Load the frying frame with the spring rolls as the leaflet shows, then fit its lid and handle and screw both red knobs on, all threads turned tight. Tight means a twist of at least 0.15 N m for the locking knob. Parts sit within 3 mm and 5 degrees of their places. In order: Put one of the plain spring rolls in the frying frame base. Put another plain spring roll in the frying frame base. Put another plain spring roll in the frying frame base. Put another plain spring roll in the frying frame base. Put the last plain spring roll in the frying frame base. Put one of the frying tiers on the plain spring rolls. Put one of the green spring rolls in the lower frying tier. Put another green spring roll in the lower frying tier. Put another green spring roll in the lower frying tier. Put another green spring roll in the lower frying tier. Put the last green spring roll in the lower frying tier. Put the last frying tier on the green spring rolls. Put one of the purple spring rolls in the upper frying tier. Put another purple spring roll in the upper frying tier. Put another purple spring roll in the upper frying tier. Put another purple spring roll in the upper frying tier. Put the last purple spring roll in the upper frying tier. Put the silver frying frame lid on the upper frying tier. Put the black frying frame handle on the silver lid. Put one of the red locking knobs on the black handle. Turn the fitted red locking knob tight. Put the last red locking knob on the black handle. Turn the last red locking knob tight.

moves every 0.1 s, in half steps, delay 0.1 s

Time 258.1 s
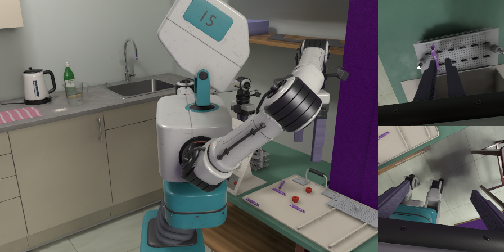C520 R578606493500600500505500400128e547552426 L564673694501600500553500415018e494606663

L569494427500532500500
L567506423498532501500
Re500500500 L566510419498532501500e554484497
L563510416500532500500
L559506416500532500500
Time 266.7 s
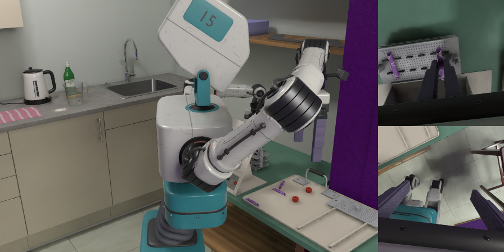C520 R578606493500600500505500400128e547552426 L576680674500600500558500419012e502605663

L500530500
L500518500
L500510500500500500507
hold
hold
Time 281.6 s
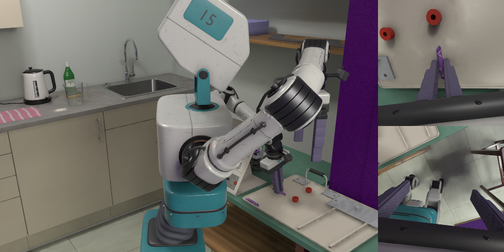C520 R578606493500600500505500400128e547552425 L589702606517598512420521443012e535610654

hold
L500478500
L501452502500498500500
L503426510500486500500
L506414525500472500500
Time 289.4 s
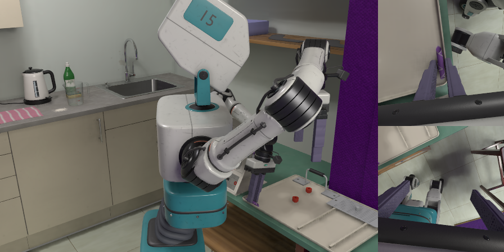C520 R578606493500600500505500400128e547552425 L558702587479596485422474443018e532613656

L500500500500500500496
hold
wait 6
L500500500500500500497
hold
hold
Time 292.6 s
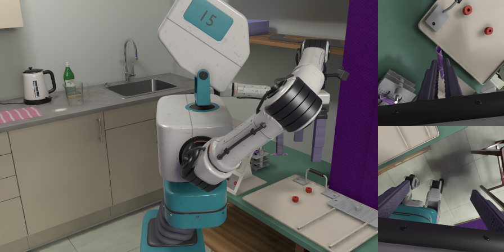C520 R578606493500600500505500400128e547552425 L595673642500596473497473404011e522604660

L459484593502464499500
L452484591502464499500
L447484589500464500500
L444486586500466500500
L441488584501466502500
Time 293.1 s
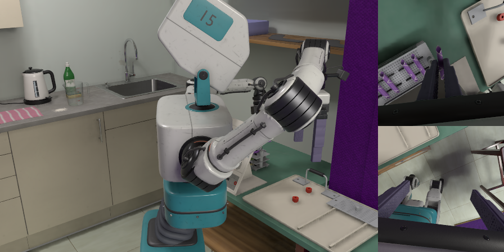C520 R578606493500600500505500400128e547552425 L584669665509596474527473408011e505604663

L439490583501466502500
L441500578500470500500
L449510569500476500500
L467518547503484501500
L484522522
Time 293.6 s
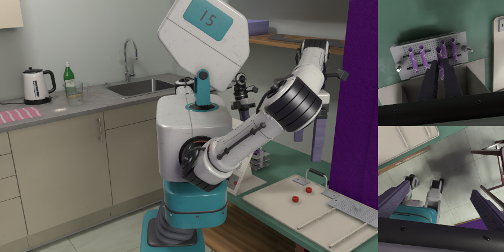C520 R578606493500600500505500400128e547552425 L567669688516596477555472421011e493605663

L496516506
L499506503500500500500
L500500500
hold
hold
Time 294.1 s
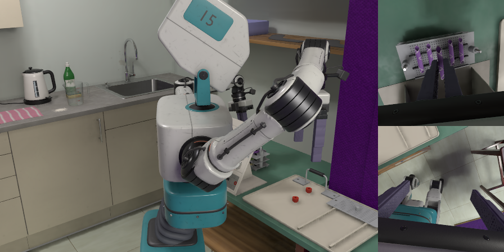C520 R578606493500600500505500400128e547552425 L566671689516596478556473421011e492605663

hold
L504516494
L507534489
L510548486
L510554486
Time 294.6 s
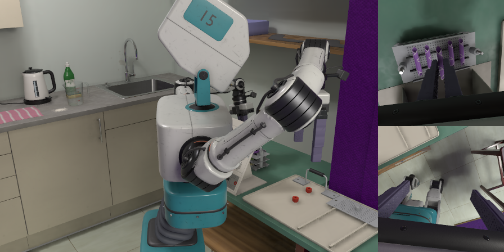C520 R578606493500600500505500400128e547552425 L567676688516596478556473421011e492605663

L507546489
L503532495
L501518497
L502510499500500500507
hold
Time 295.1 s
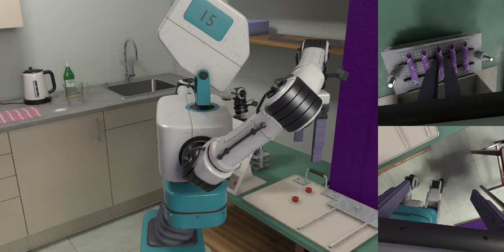C520 R578606493500600500506500400128e547552425 L568686686516596478556473421011e494605663

hold
L500500500
hold
hold
L498478501
L499456498
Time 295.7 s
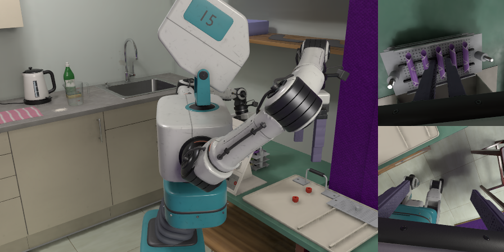C520 R578606493500600500505500400128e547552425 L568686686516596478556473421018e494605663

L508442485500504500500
L517440469503512501500
L533454445505522503500
L543472425506532504500
L548488415506536504500
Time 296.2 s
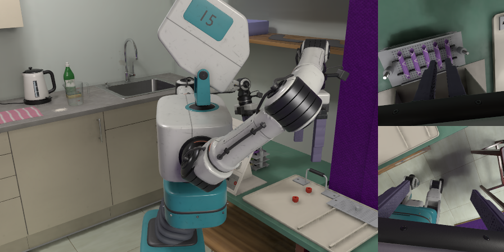C520 R578606493500600500505500400128e547552425 L571673681514597479551475418018e494604663

L550500414507538502500
L550508414507538502500
Re500500500 L552508414507536502500e561494495
L552510414507536502500e566490491
L552508414506538500510e567492486
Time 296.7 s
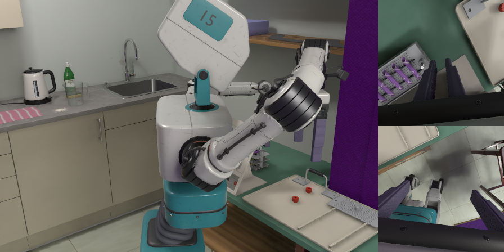C520 R578606493500600500505500400128e547552425 L586672655503599483516483403018e509604663

L548512415506538500500
L550508416508536499500
L552508416508536498500
L552510414506536498500
L552510416506536498500
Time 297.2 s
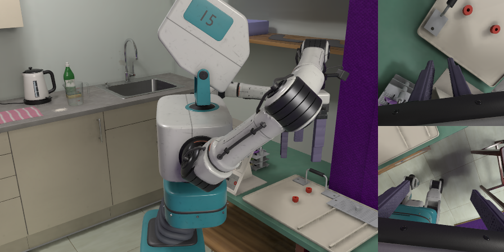C520 R578606493500600500505500400128e547552425 L599674634498599490484490402028e529603657

L552510416507538496500
L552516416507538496500e569496452
L551522418507536496500
L546532428505530496500
L538542441503524495500
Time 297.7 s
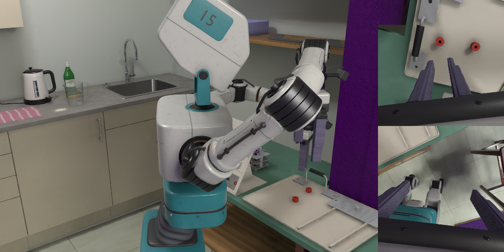C520 R578606493500600500505500400128e547552425 L615679608498600498447498415028e550603644

L522538465501514496500
L508530485501506497500
L503516497
hold
L500500500
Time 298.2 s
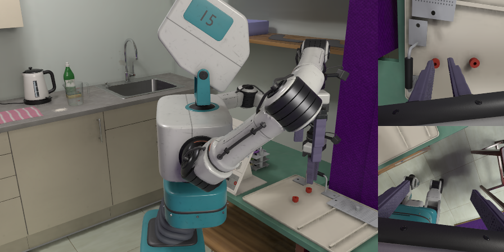C520 R578606493500600500506500400128e547552425 L620688599500600500437501422028e557607637

hold
B500500499
B500500490
B500500473
R499500498 B500500456
R499500496 L501500496 B500500445
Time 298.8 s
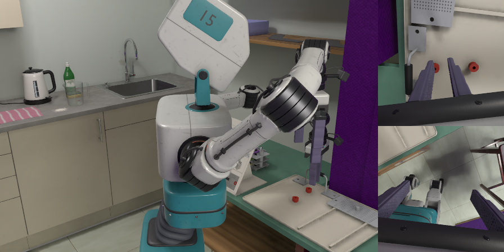C520 R576606490500600500502500400128e544552423 L623688595501600500434500424028e561607635

B500500440
B500500441
R500500500 B500500449
B500500463
B500500481
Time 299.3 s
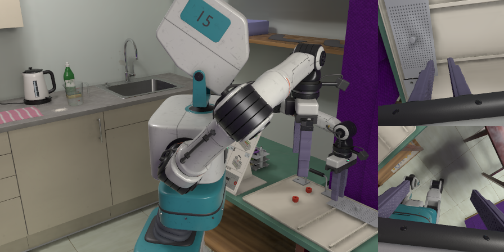C520 R568606473500600500482500402128e520552414 L634688567500600500421500439028e583607617

L501500502
R501500504 L499500504
hold
hold
hold
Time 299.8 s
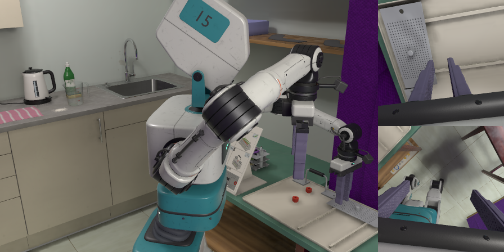C520 R565606470500600500477500403128e517552413 L636688560501600500418501443028e586607614

L521500508
L545500515
L563500519500498500500
L575500522
L561500518
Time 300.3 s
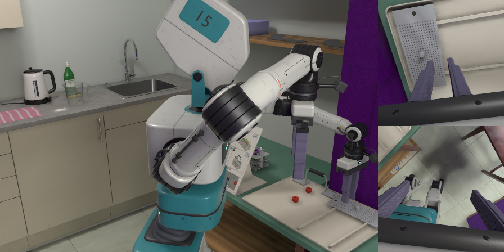C520 R565606469500600500477500403128e517552413 L645688563500600500418500442028e588608610

L537500511
L517500507
L505500503
hold
hold
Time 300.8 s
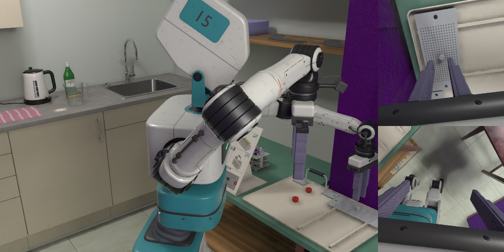C520 R565606469500600500477500403128e517552413 L654688566500600500418500442028e590609604

hold
L501522497
L501546496
L501554496
L499548498
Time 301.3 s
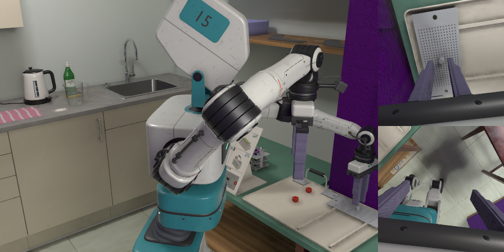C520 R565606469500600500477500403128e517552413 L654694565500600500418500442028e590611603

L500532500
L500516500500500500500
L502504499
hold
hold
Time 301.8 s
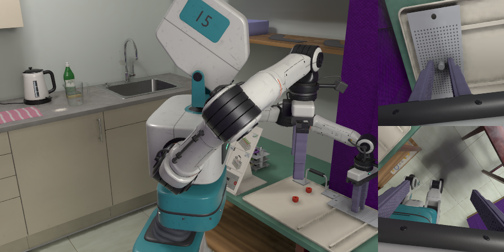C520 R565606469500600500477500403128e517552413 L654700565500600500418500442028e590615601

L500500500500500500472
hold
hold
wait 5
L500488500
L500470500
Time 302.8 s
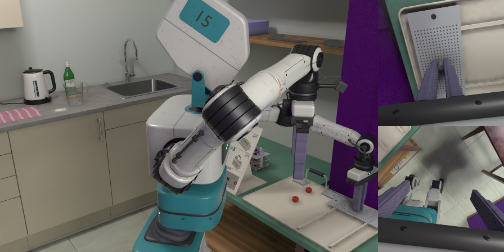C520 R565606469500600500477500403128e517552413 L654700565500600500418500442013e590615601

L499438503
L493412504500502500500
L478408518500506500500
L462422531501508502500
L447442549499510503500
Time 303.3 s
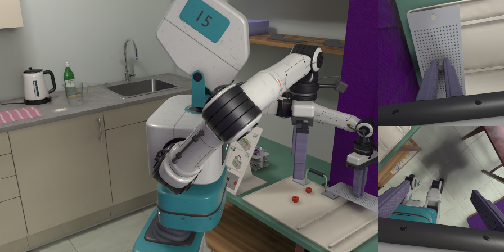C520 R565606469500600500477500403128e517552413 L652683567501600500417501444013e589606608

L434458562499510503500
L431466571501510502500
L433468577501512502500
L438468581499512503500
L443468584501510502500e437488565
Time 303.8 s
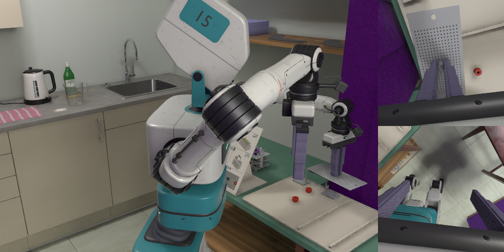C520 R565606469500600500477500403128e517552413 L635670584501600500412501453013e575601631

L448466586501510502500
L451466590501512502500
L458466591501512502500
L465470592501510502500
L472482583501508502500
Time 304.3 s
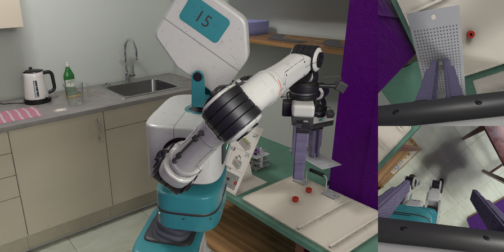C520 R565606469500600500477500403128e517552413 L621661608501600500407501462013e556600647

L480498568501506502500
L488514542
L495522516
L499516504502500499500
hold
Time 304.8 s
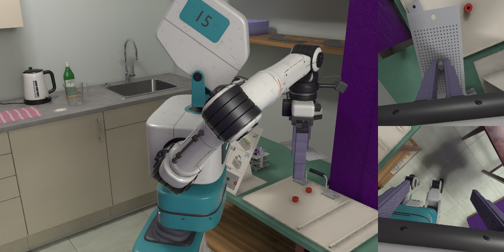C520 R565606470500600500477500403128e517552413 L616662623500600500406500466013e547602652

hold
hold
B500500505
B500500518
L498500501 B500500535
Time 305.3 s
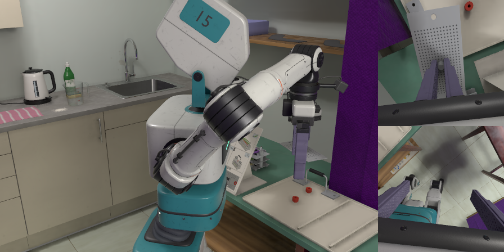C520 R565606470500600500478500403128e517552413 L616662623500600500406500466013e546602652

L497500503 B500500550
R501500504 B500500559
R501500502 B500500560
B500500553
B500500540
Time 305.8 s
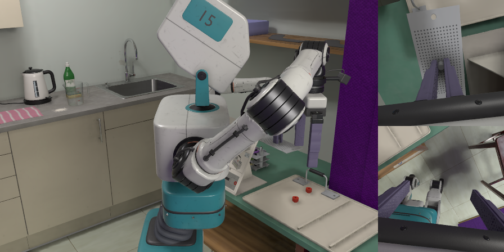C520 R575606487500600500498500400128e538552421 L592663648500600500415501447013e521602661

B500500523
R499500498
L503498497
R499500498
hold
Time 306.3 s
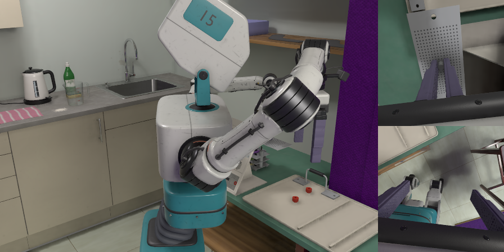C520 R577606492500600500504500400128e546552425 L585662653500600500418501443013e511602663

hold
L503498522
L507498546
L509500573
L512500593
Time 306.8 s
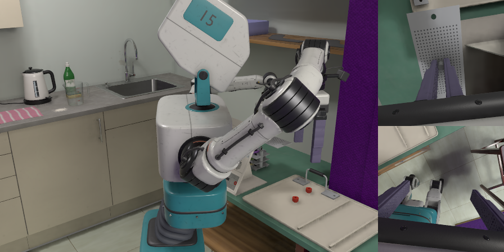C520 R577606492500600500504500400128e546552425 L586662660500600500418500442013e511602662

L514500601
L514498601
L512498595
L511498585
L508498563
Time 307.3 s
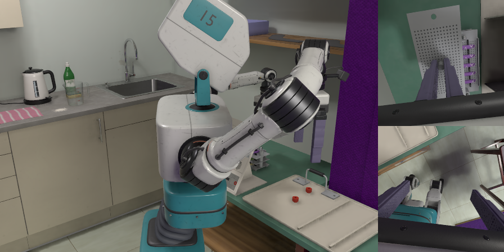C520 R577606492500600500504500400128e546552425 L589662687500600499418500442013e518602661

L506498538
L504498518
hold
hold
hold
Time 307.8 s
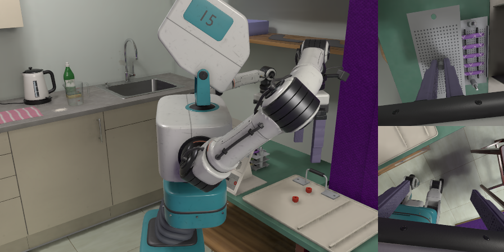C520 R577606492500600500504500400128e546552425 L590662694500600500418500442013e523601660

hold
L479500492
L455502483
L429504475
L414510469
L422532473
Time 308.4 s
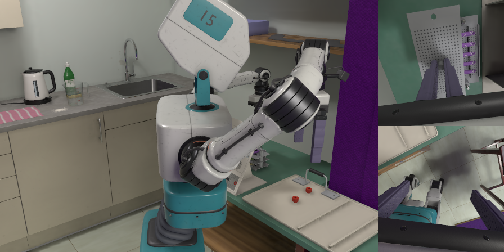C520 R577606492500600500504500400128e546552425 L581663691501600501418501442013e511603662

L443550479
L468546487
L488532496
L497516499
hold
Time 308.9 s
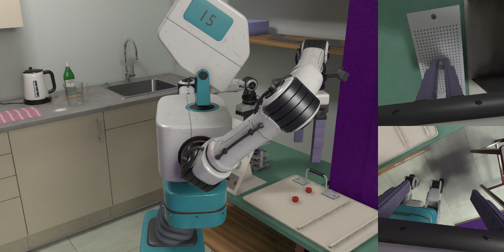C520 R577606492500600500504500400128e546552425 L568673686500600500418501442013e496605663

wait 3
L500500500
hold
L498508501500498500500
L498516501
L500520500
L500520500
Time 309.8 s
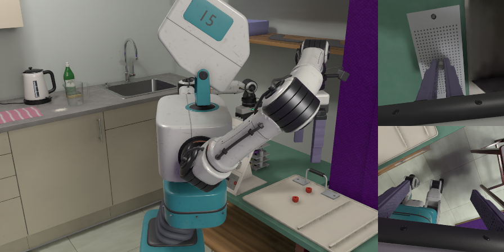C520 R577606492500600500504500400128e546552425 L568676686500600500419501442013e496605663

L499520498
L500516500
L500508500
L500506500
hold
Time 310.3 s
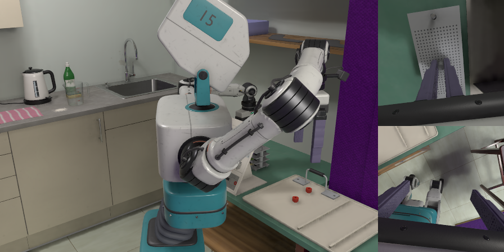C520 R577606492500600500504500400128e546552425 L568680686501600501419501442013e496605663

hold
L500502500497500499500
L500496500495500497500
L502496499
L504498499
L500500500
L494500500
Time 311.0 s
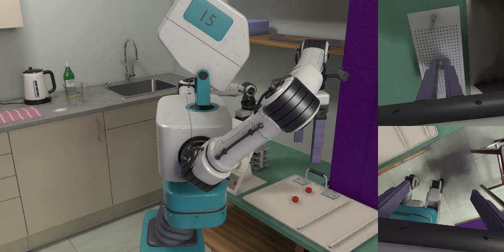C520 R577606492500600500504500400128e546552425 L568679686502600498419500442013e496605663

L496502499
L499502496
L500502500
L501502504
L503502503
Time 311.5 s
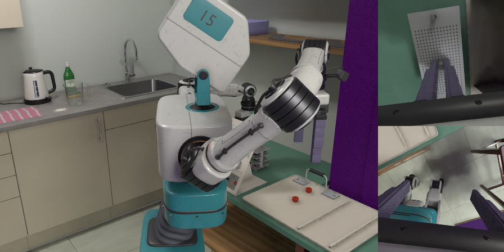C520 R577606492500600500504500400128e546552425 L568680686502600498419500442013e496605663

L502502499
L499502498
L496502499
hold
L500502500
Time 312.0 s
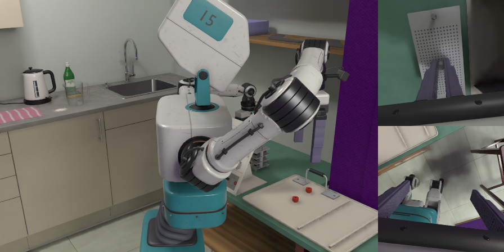C520 R577606492500600500504500400128e546552425 L568680686502600498419501442013e496605663

hold
hold
L500502500500500500515
hold
hold
hold
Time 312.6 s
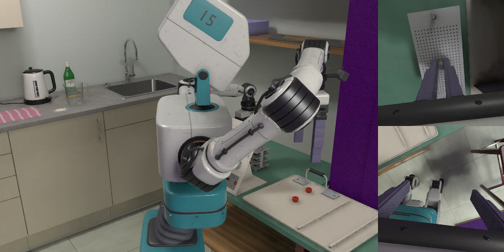C520 R577606492500600500504500400128e546552425 L568680686502600498419500442019e496605663

L500496500
L500478500
L501456497
L508444485
L517446467
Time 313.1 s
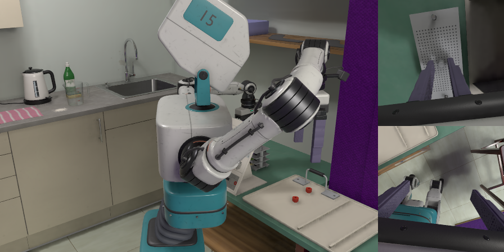C520 R577606492500600500504500400128e546552425 L568676686502600498419501442028e495605663

L533466441
L545488420
L550502410
L555506410
L557506412500500500500e558494496
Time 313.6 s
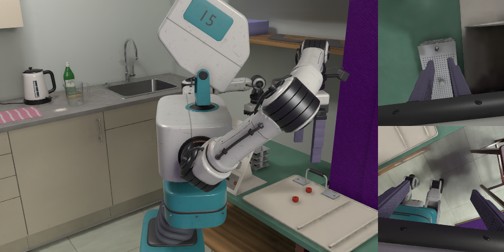C520 R577606492500600500504500400128e546552425 L578668668502600499419501442028e502604663

Re501496497 L560506413500500500506e565490491
Re501502497 L563508416e572490487
L566506419500500500500e576494481
L569504421e579492476
L571504422
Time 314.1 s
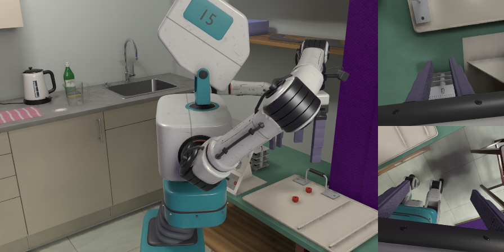C520 R577606492500600500504500400128e546552425 L595670645501600500419500442034e521602660

L574506425
L575508427500500500500
L578506430
L579508432
L573516440
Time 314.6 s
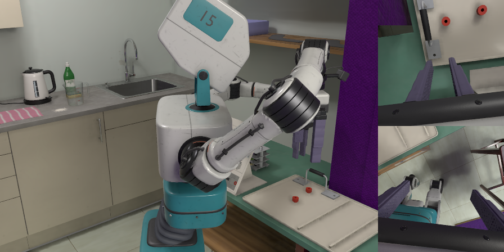C520 R577606492500600500504500400128e546552425 L613671626500600500419500442034e545601649

L562526450
L541530470
L517528488
L504518499
hold
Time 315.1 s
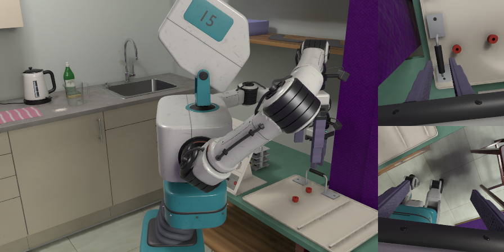C520 R577606492500600500504500400128e546552425 L629678613500600500419500442034e558604637

L501500502
hold
hold
hold
L500518500
L502534499
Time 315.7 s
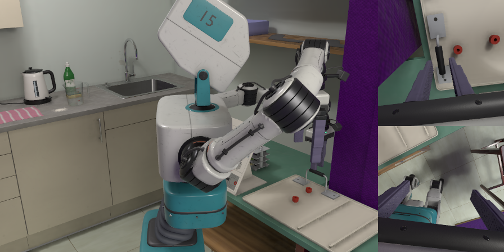C520 R577606492500600500504500400128e546552425 L629679613501600500419500442034e558604637

L502540499
L500534500502498499500
L500524500
L500512500500500500500
hold
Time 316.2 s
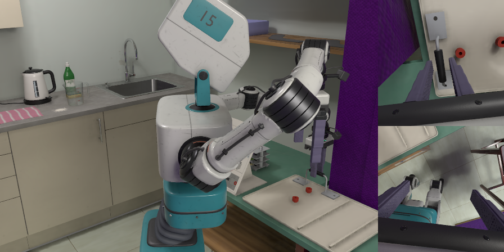C520 R577606492500600500504500400128e546552425 L630688613501600500419501441034e559608636

hold
L500500500500500500466
hold
hold
hold
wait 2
